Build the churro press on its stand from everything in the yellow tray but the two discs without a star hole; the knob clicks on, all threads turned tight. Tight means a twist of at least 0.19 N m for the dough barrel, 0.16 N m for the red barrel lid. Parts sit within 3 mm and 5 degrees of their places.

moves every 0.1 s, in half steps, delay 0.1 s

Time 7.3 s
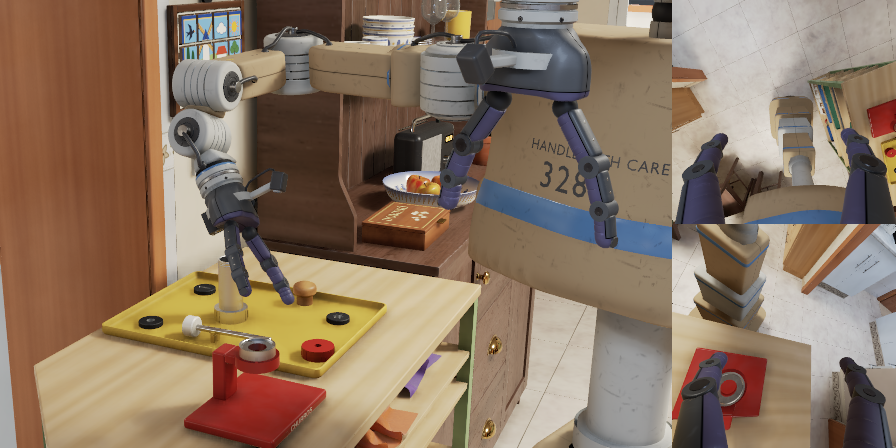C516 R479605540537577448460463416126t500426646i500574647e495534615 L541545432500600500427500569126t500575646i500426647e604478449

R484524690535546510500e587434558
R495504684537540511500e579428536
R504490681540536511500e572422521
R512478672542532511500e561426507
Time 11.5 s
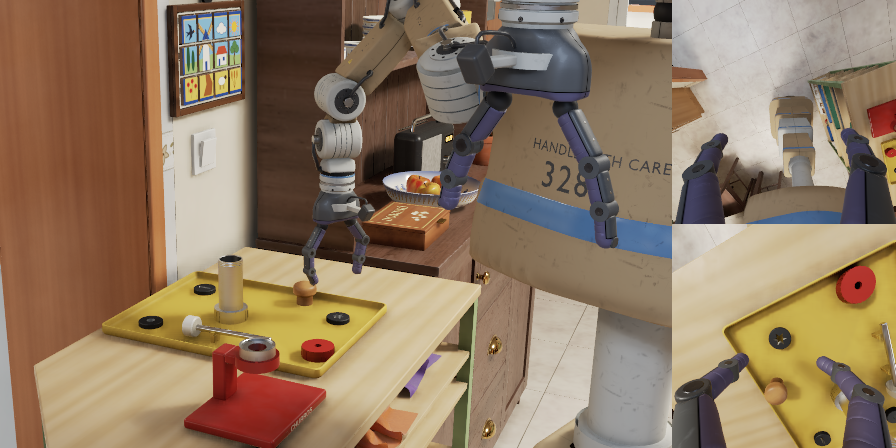C516 R503633630500600500422499437077t500452646i500545647e536518631 L541545432500600500427500569126t500575646i500426647e603478449

R503514500t500502500
Rt500510499i500488498
Rt500501500i500503500
Rt500499500
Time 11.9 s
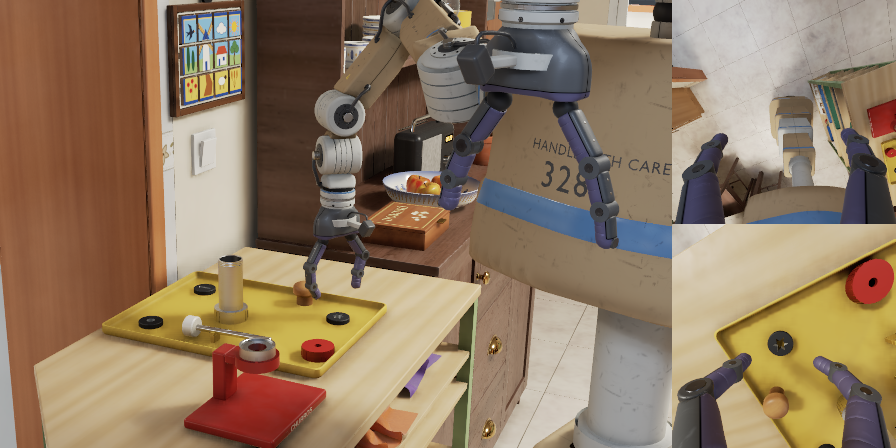C516 R504636630500600500422500437061t500459646i500536646e535520632 L541545432500600500427500569126t500575646i500426647e603478449

hold
hold
hold
R507520501t500505493i500495493
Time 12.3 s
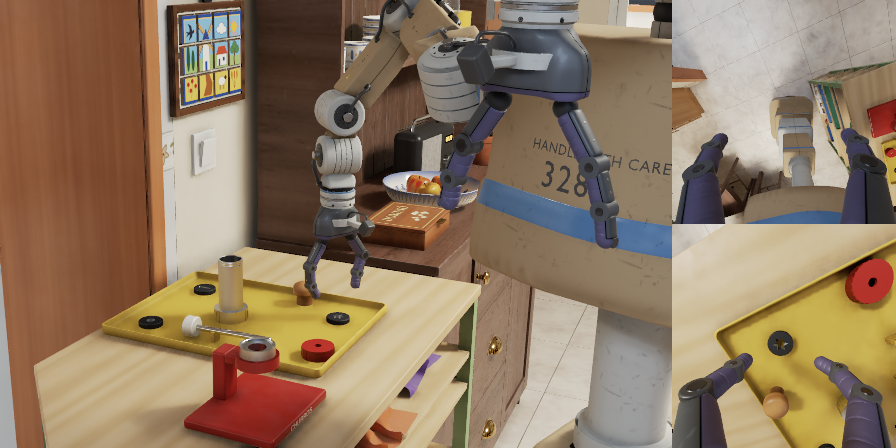C516 R504636630500600500422500437072t500455646i500544647e535520632 L541545432500600500427500569126t500575646i500426647e603478449

R510544501t500505494
R508558503t500505493i500496493
R507558504500498500500t500504494i500496493
R504546501i500496493
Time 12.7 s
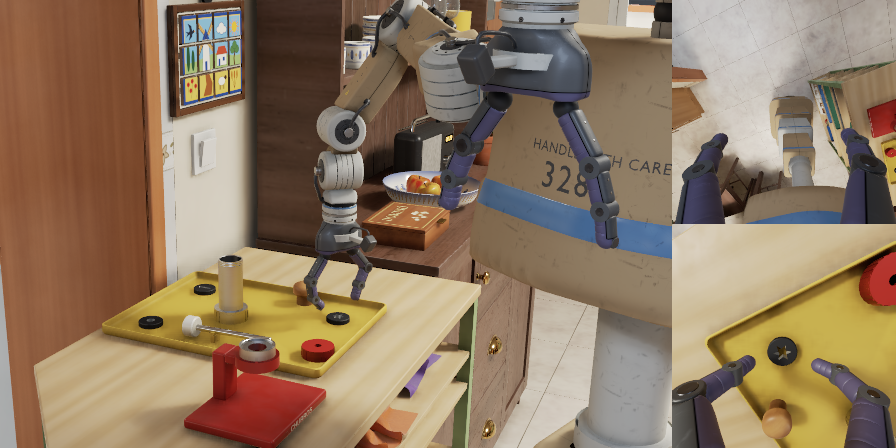C516 R505646630500600500422500437060t500461639i500538639e532529633 L541545432500600500427500569126t500575646i500426647e603478449

R503528500t500502496i500495493
R506512500t500501498i500496495
R504502499501500501500t500501498i500495497
Rt500503498i500496499
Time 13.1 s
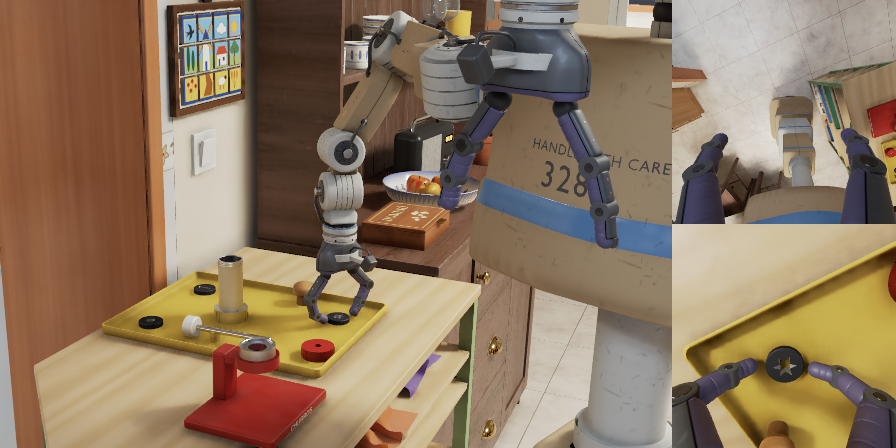C516 R505652631500600500422500437051t500464633i500532631e531532633 L541545431500600500427500569126t500575646i500426647e603478449

R500498497t500504497i500495500
Rt500505497i500495500
Rt500504498i500495500
Ri500495500
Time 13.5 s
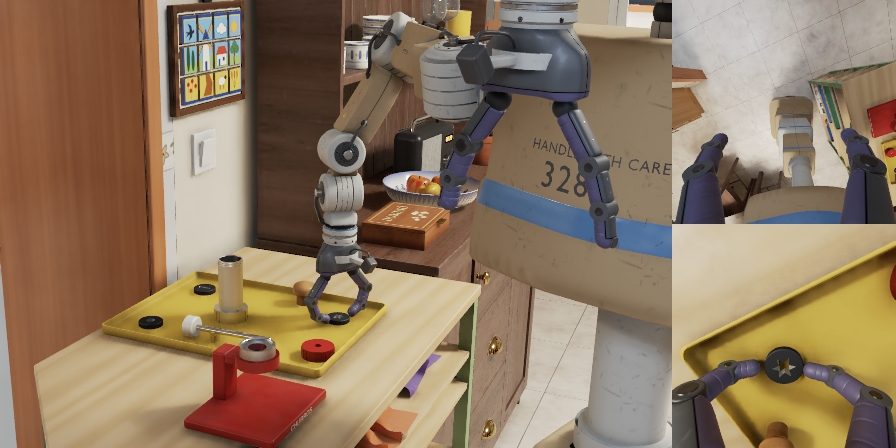C516 R505652630500600500423500437041t500469630i500526631e531532633 L541546432501600500427500569126t500575646i500426647e603478449

Rt500502500i500495500
Rt500507500i500495500
Rt500503500i500498499
R503494500t500504499i500495497
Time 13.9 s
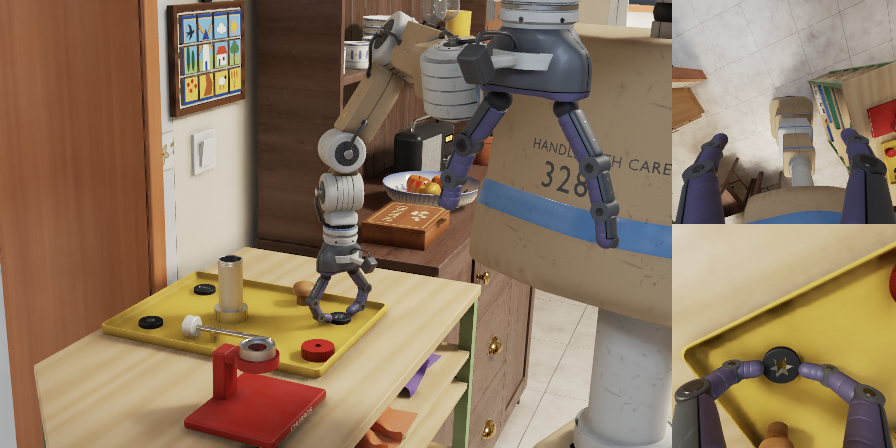C516 R505652630500600500422500437035t500472630i500523631e531532633 L541545432500600500427500569126t500575646i500426647e603478449

R500480497t500505497i500491495e503492500
R496462493t500504498i500493497e508478500
R484440479500494500500e499460496
R472424461500486500500t500505498i500493497e489450492
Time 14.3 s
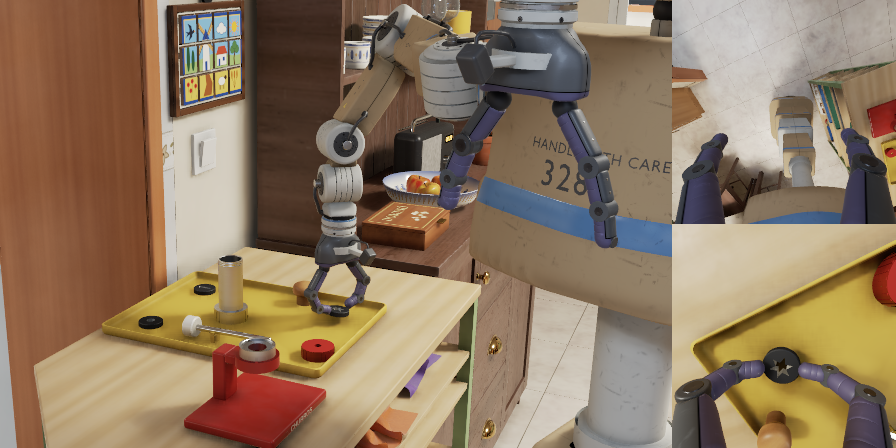C516 R503645628499600500424500435034t500472630i500522630e532527633 L541546432500600500427500569126t500575646i500426647e603478449

R457418438500474500500t500507498i500491497e476450487
R447420422500462500500e463458483
R443428410499450499500t500508497i500490496e450470482
R447436405499444499500e448484482
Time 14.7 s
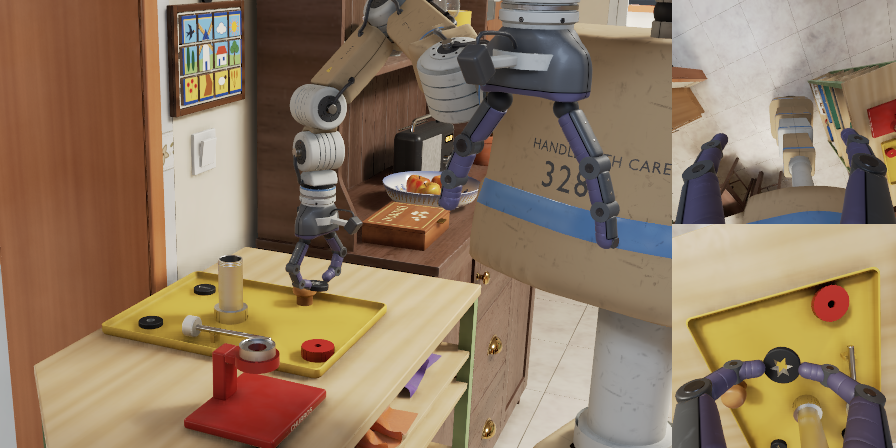C516 R492628612500600500443500418034t500472630i500523631e526517629 L541546431500600500427500569126t500575646i500426647e603478449

R450442400500442500500
R454446396500442500500
R461448388499442499500
R466450384499442499500
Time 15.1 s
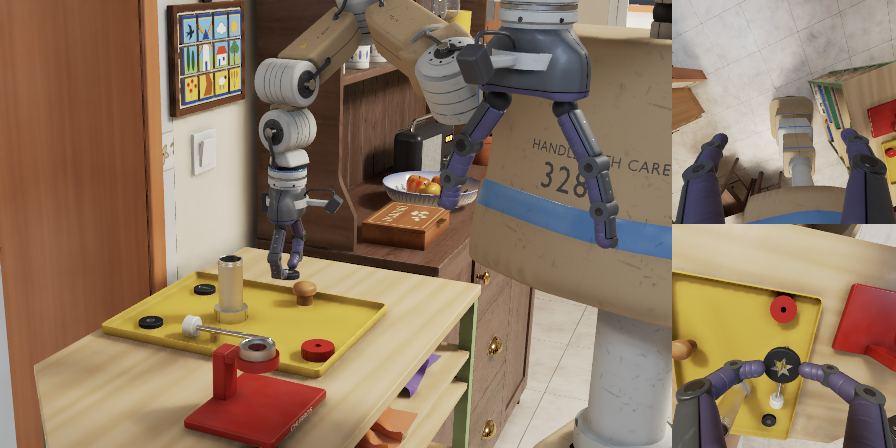C516 R482617590500600500483500401034t500473630i500523631e512517624 L541545432500600500427500569126t500575646i500426647e603478449

R473450383500442500500e414526457
R480454384499446501500e414526445
R491470412499466501500e435526455
R500482443500482500500e455526466
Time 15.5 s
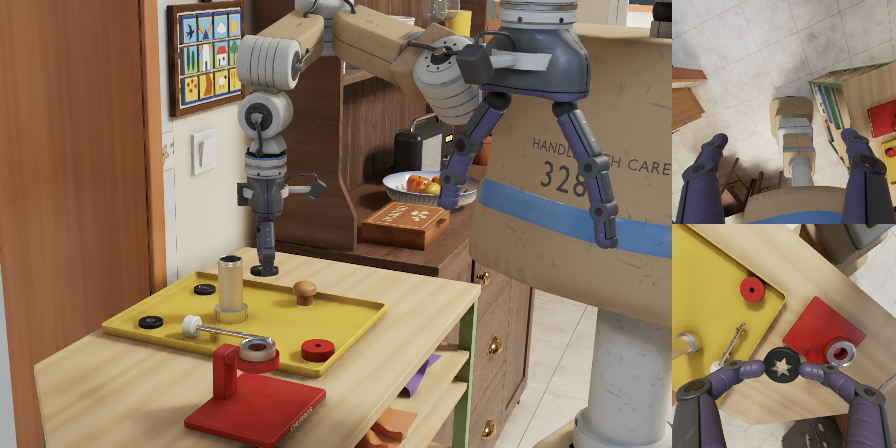C516 R477608567499600500519501402034t500473630i500523631e495523614 L541546431500600500427500569126t500575646i500426647e603478449

R500486458500490500500e463522469
R500488460499492499500e469506469
R500488460499492499500e472496469
R501488459499492501500e474486463
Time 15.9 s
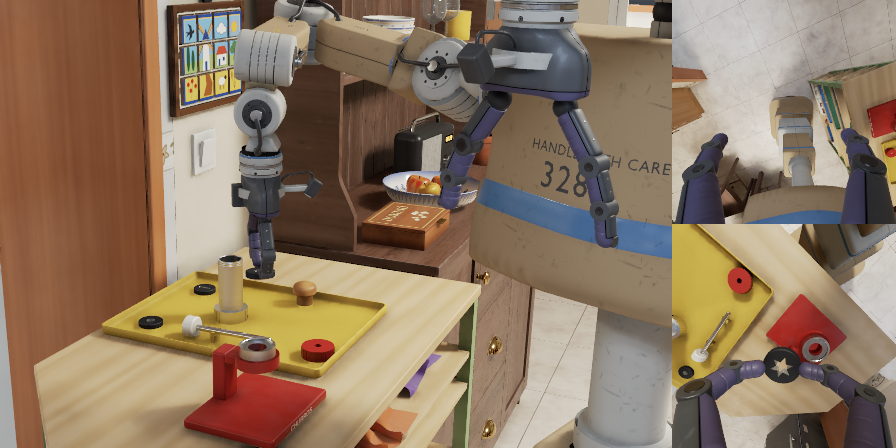C516 R477606559500600500526500403034t500473630i500523631e488524607 L541545432500600500427500569126t500575646i500426647e603478449

R503496452499494501500e474458449
R504504442e473432431
R505514443500498500500
R506524463
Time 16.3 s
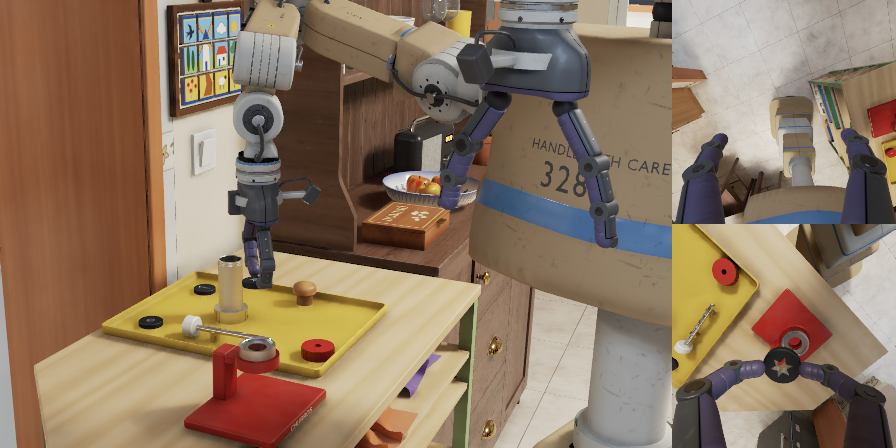C516 R477607548500600501529501404034t500473630i500523631e483512594 L541545431500600500427500569126t500575646i500426647e603478449

R503524486497498500500
R501512499
hold
hold
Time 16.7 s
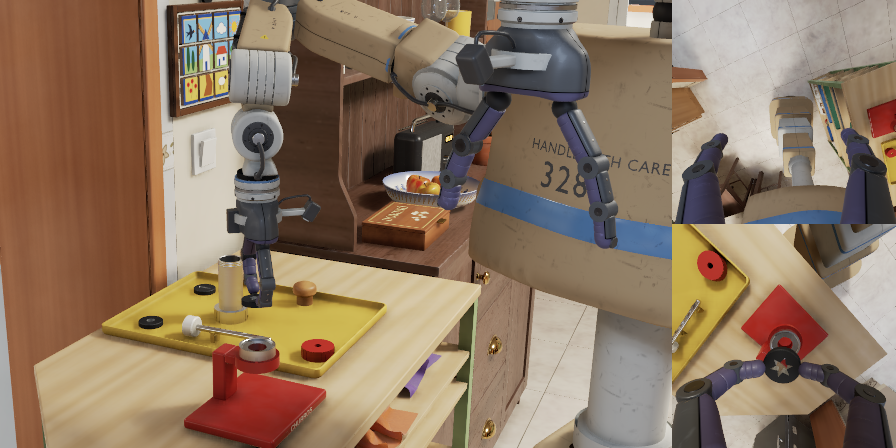C516 R477611546500600500530500405034t500473630i500523631e481513591 L541545432500600500427500569126t500575646i500426647e603478449

hold
hold
hold
hold
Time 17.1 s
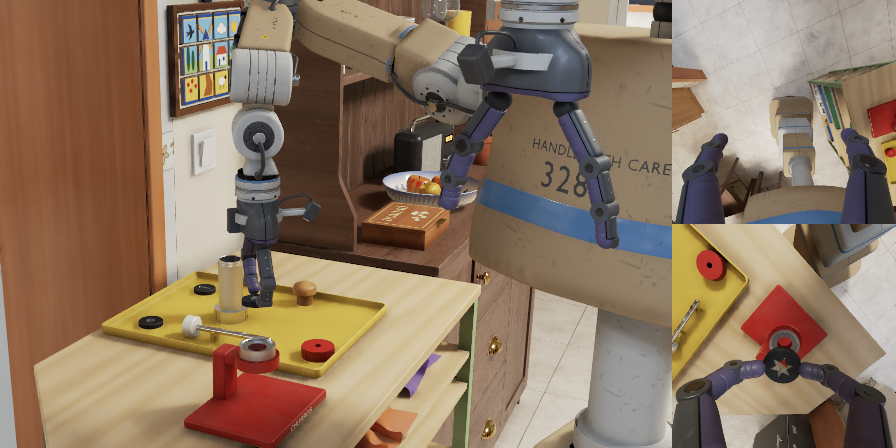C516 R477611546500600500530500405034t500473630i500523631e481513591 L541545431500600500427500569126t500575646i500426647e603478449

hold
hold
R504516499
R503536497
R503548497
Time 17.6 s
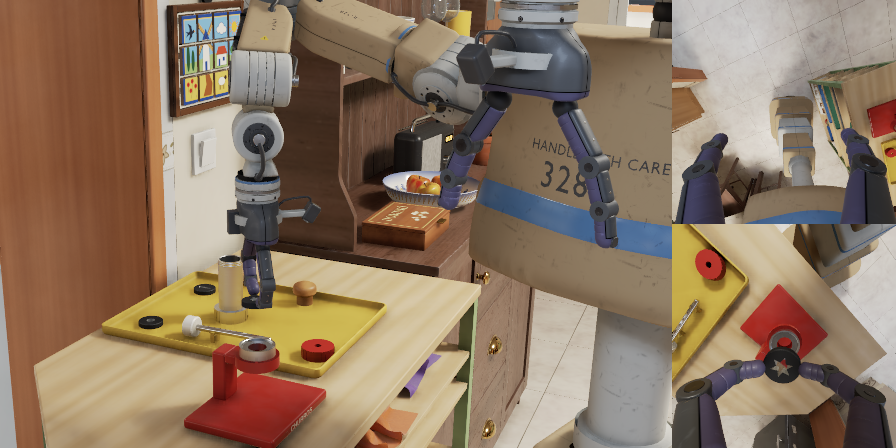C516 R477614546500600500530500405034t500473630i500523631e480514589 L541545432500600500427500569126t500575646i500426647e603478449

R503554497
R504542499
R503528500
R503518500
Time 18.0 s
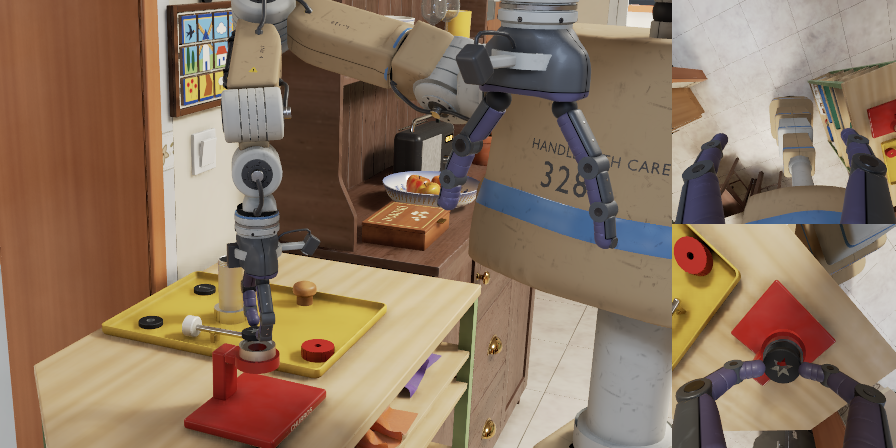C516 R477624545500600501530500405034t500473630i500523631e477518585 L541546431500600500427500569126t500575646i500426647e603478449

R503514500
hold
Ri500489496
hold
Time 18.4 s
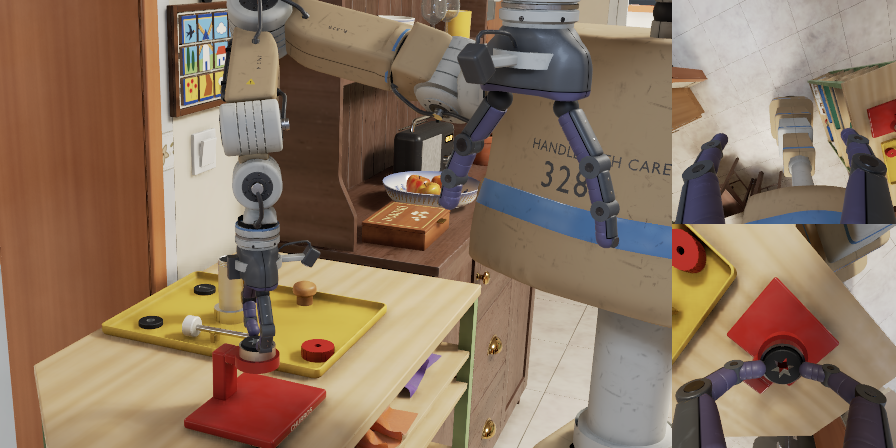C516 R477627545500600500530500405034t500473629i500523631e476519584 L541545432500600500427500569126t500575646i500426647e603478449

hold
Rt500505500i500492499
Rt500495510i500504510
Rt500479517i500526518
R504502501t500462516i500541516
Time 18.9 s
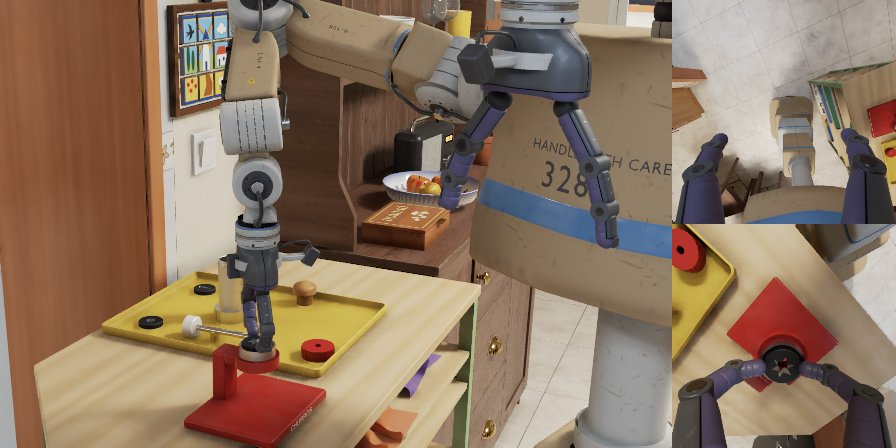C516 R477626544499600500530500405033t500472636i500522636e477519584 L541545432500600500427500569126t500575646i500426647e603478449

Rt500457511i500548511
Ri500547506
Rt500458501i500519497
Rt500456497i500509498
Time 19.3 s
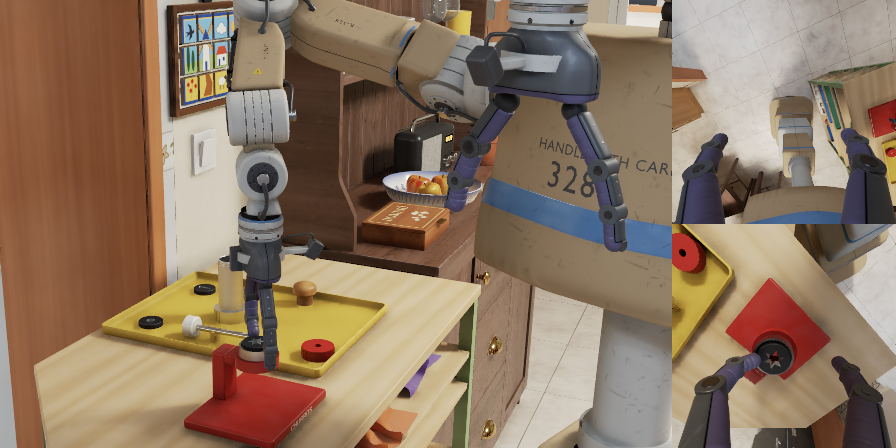C516 R478623542498600502530502405088t500464648i500569648e476517582 L542546430500600500427500569126t500575646i500426647e603478449

Rt500451494
R497502508499500499500t500444489i500499499
Rt500438484 L496498504
Rt500497498
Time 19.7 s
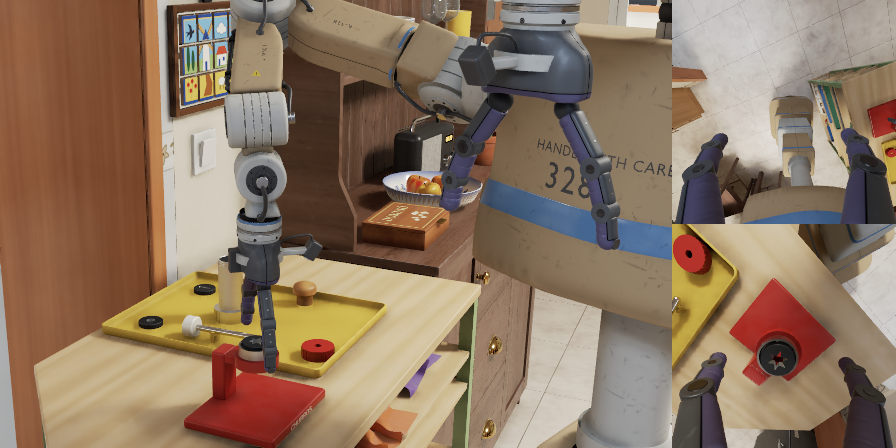C516 R476624544499600503530503405126t500411639i500570647e476516581 L540546432501600500427501569126t500575646i500426647e603478450

Rt500515507
R508490494499500501500t500520509
R506484500t500519504i500488500
R501472510t500514501 L504498501
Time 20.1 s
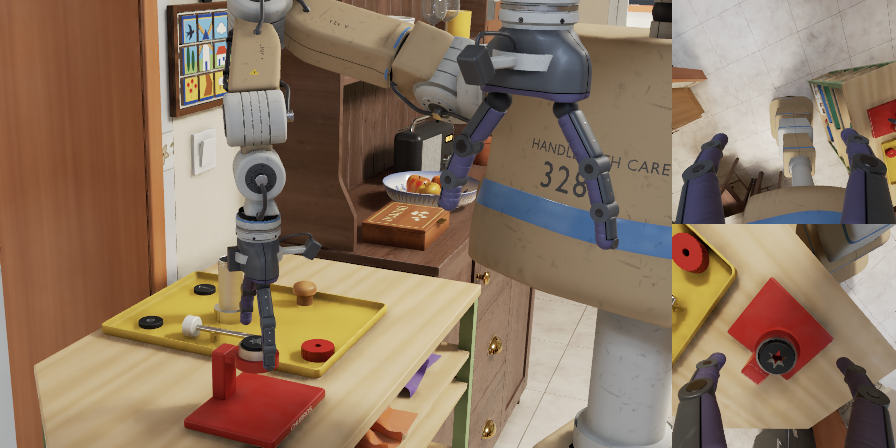C516 R477622543498600502530502405121t500429646i500567647e477516582 L541546431500600500427500569126t500575646i500426647e604478449

R494460534500490500500t500510500i500488500
R488454561500476500500t500506500i500489500
R490460572500468500500t500505500i500488500e543552602
R495474559501462499500t500505500i500495500e534560579
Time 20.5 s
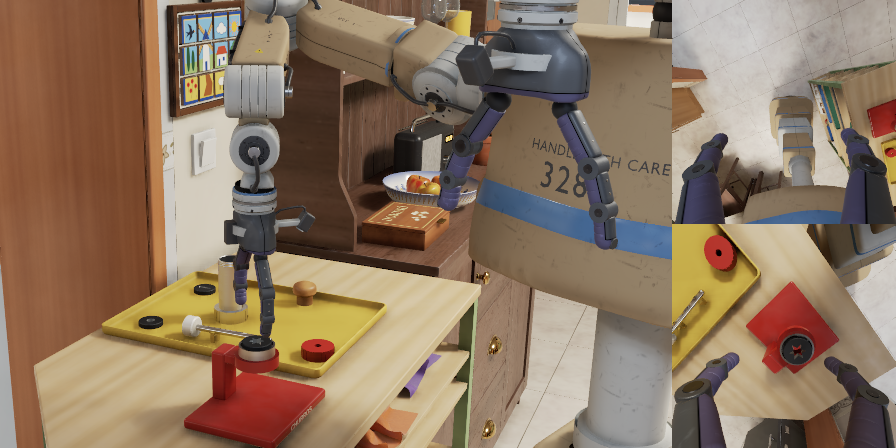C516 R474614554498600500544501410093t500441647i500551647e484521601 L541546432500600500427500569126t500575646i500426647e603478449

R497486545503460500500t500507500i500495500e524518538
R496488544504460501500t500508500e524460518
R495486548503460500500i500499500
R495488557501448499500t500501500i500493500
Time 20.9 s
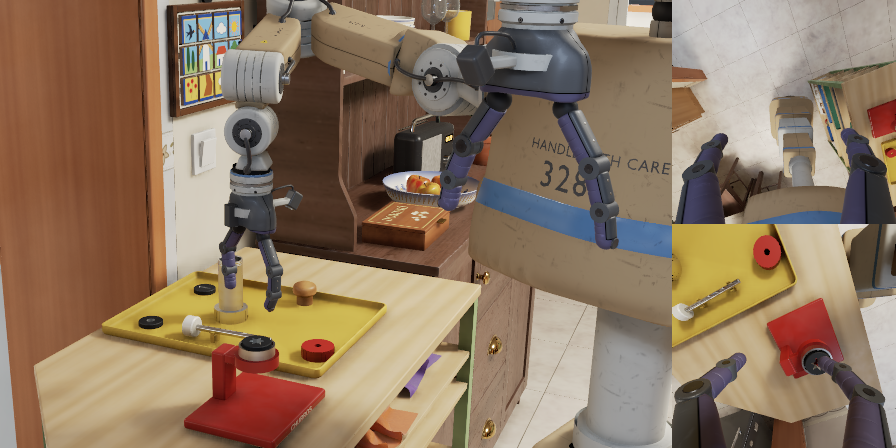C516 R473612563499600501569501427081t500450646i500547647e490517607 L541546431501600500427500569126t500575646i500426647e603478449

R489488576501422499500t500500499i500499500
R485488592501404499500t500503500
R485488598500396500500t500502500i500499500
R485488598500394500500t500505500i500492499
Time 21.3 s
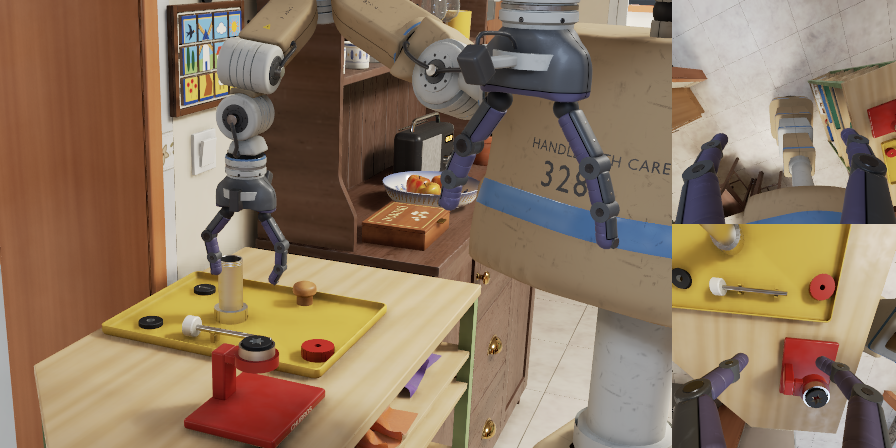C516 R469610581499600500599501485077t500452646i500545647e500505611 L541546432500600500427500569126t500575646i500426647e603478449

R485488598500394500500t500501500i500499500
R485488598500392500500t500501500i500503500
R485490595501394501500
R483492602501396501500
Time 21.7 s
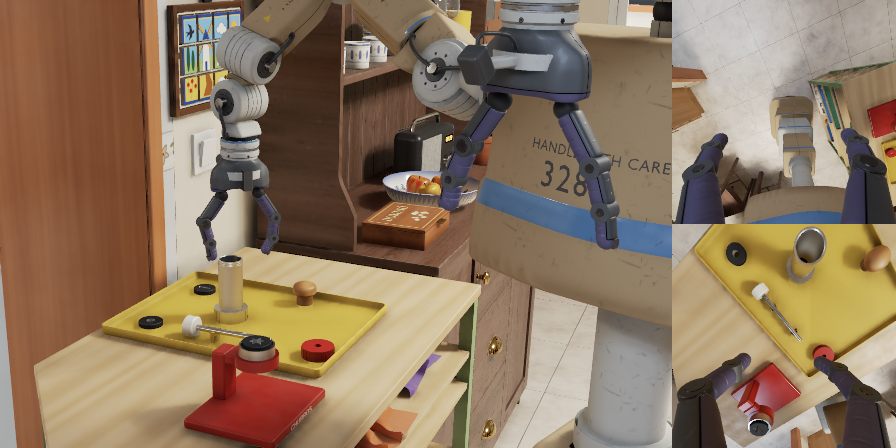C516 R464608602499600499580501560075t500453646i500545647e505499611 L541546431500600500427500569126t500575646i500426647e603478449

R481496610501406501500
R481506610501428501500
R485524598501458501500
R489536574501480501500
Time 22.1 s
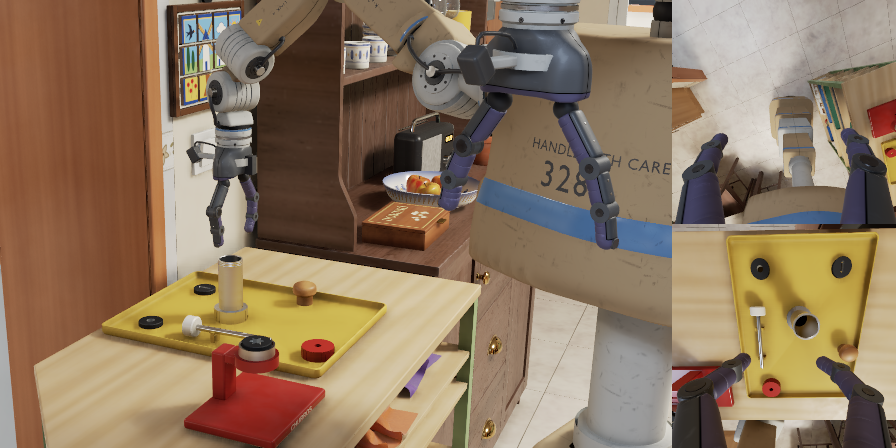C516 R460611625500600499539501592076t500453646i500546647e502502611 L541546431500600500427500569126t500575646i500426647e603478449

R496536535
R501526510
R504512499
hold
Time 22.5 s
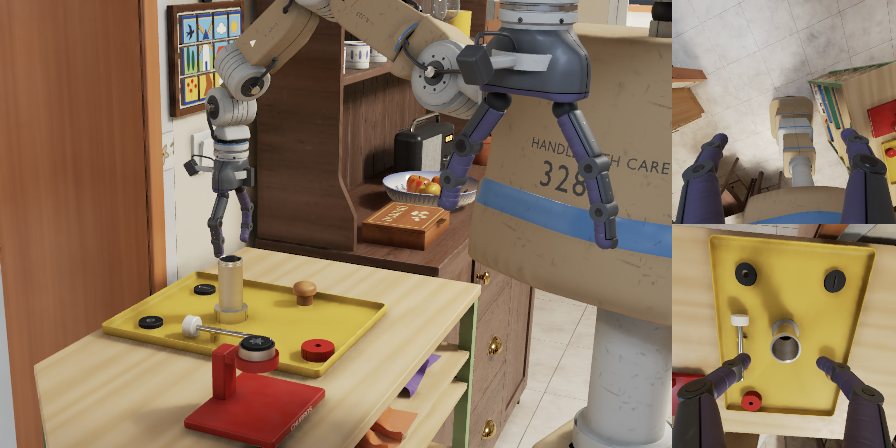C516 R458617630499600499537501593076t500453646i500546647e500508612 L541546431500600500427500569126t500575646i500426647e603478449

R504498499500500500500
hold
hold
hold
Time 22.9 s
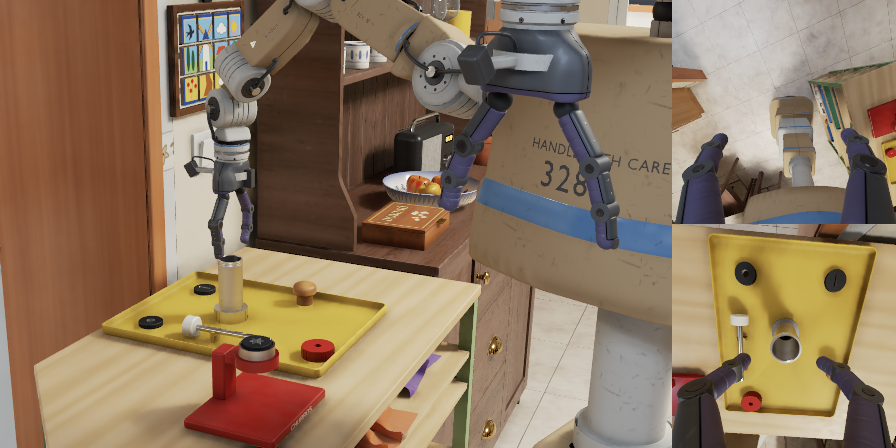C516 R459617630499600499537501593076t500453646i500546647e500508612 L541546431500600500427500569126t500575646i500426647e603478449

hold
R501512501t500504500i500495500
R500532503
R499548504t500504500i500495500
R499552504500502500500t500504500i500495500
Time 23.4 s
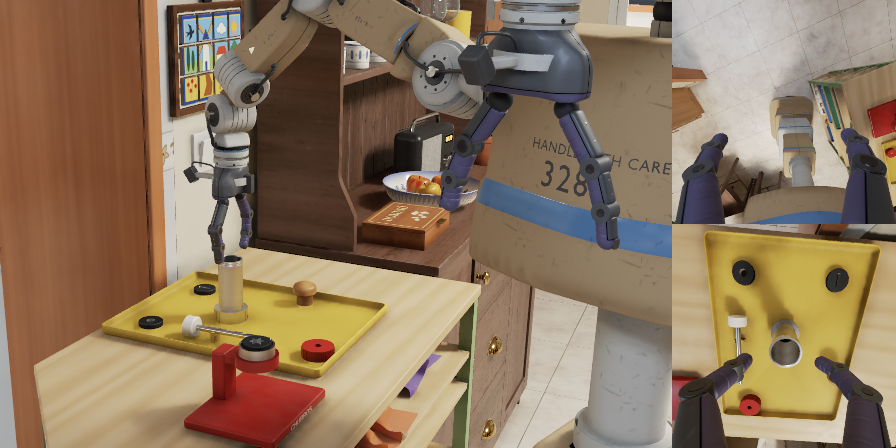C516 R458622631500600499537501593069t500457646i500542647e497513613 L541546431500600500427500569126t500575646i500426647e603478449

R500550503t500504500i500495500
R501544501501500501500t500505500i500495500
R503530500t500505500i500495500
R504518499t500505500i500495500
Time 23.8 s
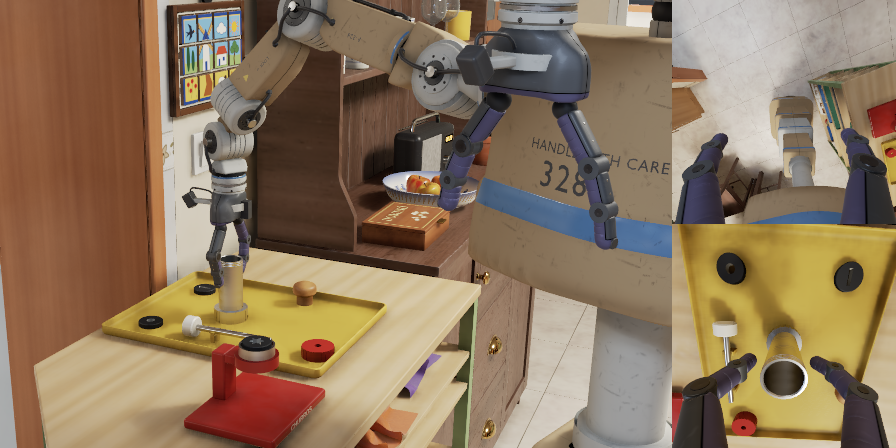C516 R457633631500600500537500593058t500462646i500537647e494521613 L541546431500600500427500569126t500575646i500426647e603478449

R504508499t500505500i500495500
Rt500505500i500495500
Rt500505500i500495500
Rt500505500i500495500
